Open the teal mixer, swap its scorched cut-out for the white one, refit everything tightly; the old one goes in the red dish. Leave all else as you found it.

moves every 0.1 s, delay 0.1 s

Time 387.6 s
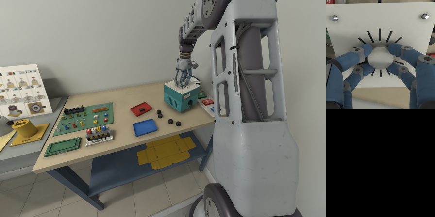C540 R531587417500600500423500436023t519480646i518520646m482519646r482480646e536496326 E481539

R500500500500501500500t501500500i500501500m500500501r500500501
Rt500499500m500501500r500499500
hold
Rt500499499i500500499m500500499r500499499
Rt500498500i500502500m500502500r500498500
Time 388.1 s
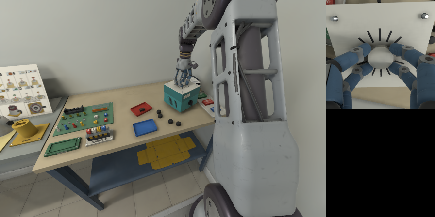C540 R531587417500600500422500437028t519478646i518522646m482521646r482478646e536496326 E481539

Rt500493500i500507500m500507500r500493500
Rt499493500i500509500m500509500r500492500
Ri500506500m500507500r500494500
Rm500503500
R500495500t500498500i500502500m500502500r500498500
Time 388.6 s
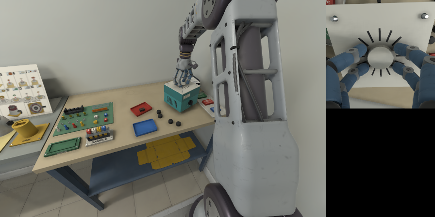C540 R531587417500600500422500437043t519470646i518530646m482529646r482471646e536496327 E481539

R500487500
R500484500500504500500
R500489499500510500500
R499495491500524500500
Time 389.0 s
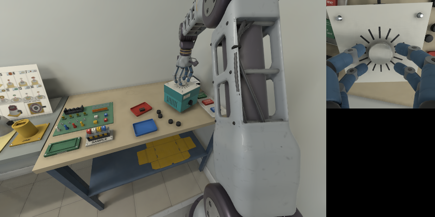C540 R531582417500600500421500439046t518469646i518531646m482531646r482469646e536495325 E481539

R498499477500541500500i500500501
R496500461500552500500
R495500447500556500500
R494500440500556500500
